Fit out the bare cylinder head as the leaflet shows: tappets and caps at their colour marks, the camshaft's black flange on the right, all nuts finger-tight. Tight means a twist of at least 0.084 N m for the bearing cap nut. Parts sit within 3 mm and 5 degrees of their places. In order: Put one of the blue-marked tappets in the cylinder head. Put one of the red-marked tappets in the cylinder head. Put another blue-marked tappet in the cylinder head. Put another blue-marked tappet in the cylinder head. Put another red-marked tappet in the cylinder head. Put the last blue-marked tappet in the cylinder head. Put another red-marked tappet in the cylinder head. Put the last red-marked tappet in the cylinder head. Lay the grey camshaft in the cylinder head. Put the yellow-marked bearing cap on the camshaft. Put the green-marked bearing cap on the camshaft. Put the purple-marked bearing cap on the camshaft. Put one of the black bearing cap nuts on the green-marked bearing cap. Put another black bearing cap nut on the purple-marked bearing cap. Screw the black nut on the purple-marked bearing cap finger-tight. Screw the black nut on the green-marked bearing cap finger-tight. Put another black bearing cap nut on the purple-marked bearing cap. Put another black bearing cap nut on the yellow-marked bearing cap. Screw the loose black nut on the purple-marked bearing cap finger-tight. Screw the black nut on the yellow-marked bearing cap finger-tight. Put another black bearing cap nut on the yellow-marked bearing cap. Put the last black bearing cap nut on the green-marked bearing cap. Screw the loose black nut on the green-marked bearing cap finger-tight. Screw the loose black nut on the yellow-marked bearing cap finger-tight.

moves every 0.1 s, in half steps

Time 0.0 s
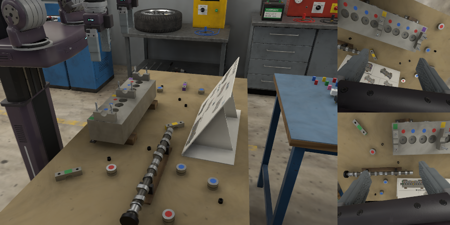C530 R448564454501600500509500600094e399459471 L459559522500600500510500599094e413461555

R499498502 L499498502
R499504502 L499504502
R499518502e500518500 L499518502e500518500
R499534502e499536502 L497534500e499536502
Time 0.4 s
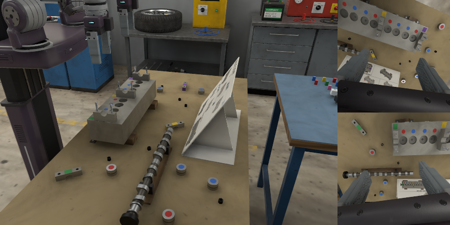C530 R448567454501600500509500600094e400460471 L459562522500600500510500600094e413463555

R499546502e500546500 L497546500e500546500
R497550500e504546498 L499552502e504546498
R497546500e503544500 L498548503e503544500
R499540502e500542500 L499540502e499542502
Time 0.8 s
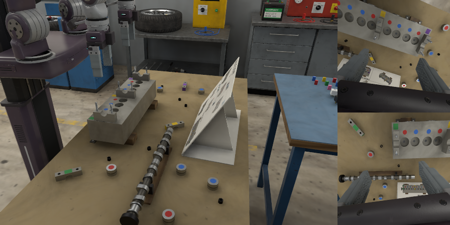C530 R448578454501600500509500600094e401470471 L459573522500600500510500600094e414473555

R499530502e493540502 L499530502e495540503
R498516503e490526503 L496516502e495526503
hold
hold
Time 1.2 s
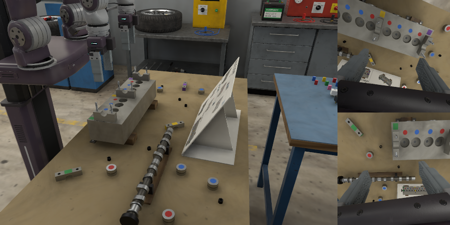C530 R447581454501600500509500600094e399476471 L459576522500600500510500600094e413478555

L499500502
hold
R498500499500500500460 L500500503500500500460
R500514490500492500460 L512506527500508500460
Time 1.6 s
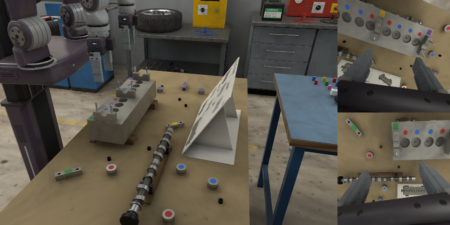C530 R448581454501600500508500600079e400475471 L459576523500600500511500599064e413478555

R502534478500484500460 L525516558500518500471
R505550471500478500486 L536524580500524500500
R506558467498476499500 L540526588500526500500
R506560464498474499500 L542526592501526498500
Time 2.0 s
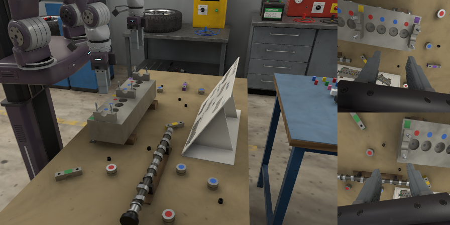C530 R449591448501600500495500600050e408479466 L466581537499600500525501597050e418479559

R504560462498472499500 L541526594501528498500
R504560462498472499500 L539530592501528498500
R504560462498472499500 L537538588501528498500
R504562462498472499500 L535554579501528498500
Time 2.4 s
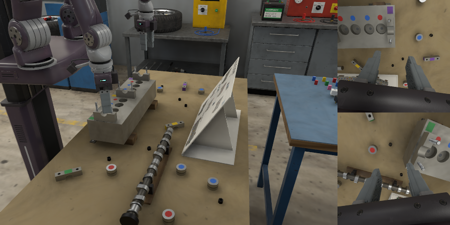C530 R450606439501600500472500596050e418487457 L476589558499600499547501588050e426482565

R504560462498472499500 L531570568501528498500
R504560462498474499500 L525582558502528497500
R504560462498474499500 L520588552502528497500
R503562461498472499500 L518590548501528498500
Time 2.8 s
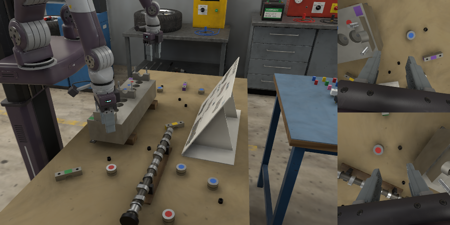C530 R451619431500600501453500588050e426497448 L482607569499600499564501577050e439492570

R505560461498472499500 L518592545501528498500
R504560462498472499500 L518594542501528498500
R505562465498474499500 L516594541501526498500
R504558470498476499500 L516594538501526496500
